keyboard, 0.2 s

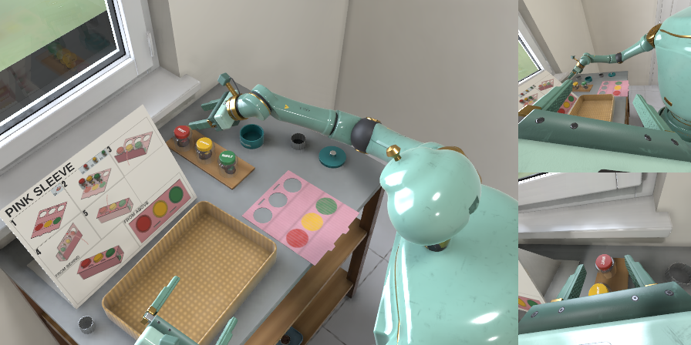R -168 1051 1072, -81 51 29, 35 2 94, 70. L -102 851 412, 39 17 90, 80 41 -43, 110. Base. Camera 1189, 0 77 64, 100 1 0

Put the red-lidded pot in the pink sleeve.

R> a27 f19 w3 e2 l2
